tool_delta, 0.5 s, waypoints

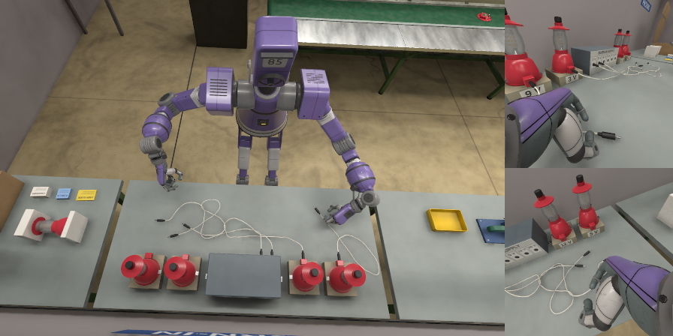R -298 1082 502, 70 72 0, -50 48 -72, 11, tips 17 28 106, 17 66 108, 6 43 74, -10 40 66. L 399 1215 406, -49 82 31, 54 0 84, 11, tips 17 -28 106, 17 -66 108, 6 -43 74, -10 -41 66. Base. Camera 1254, 3 88 48, 100 -3 0

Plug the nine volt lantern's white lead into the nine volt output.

R500500500500500500501t500500500i500500500m500500500r500500500 L506500522499500501499t500500500i500500500m500500500r500500500
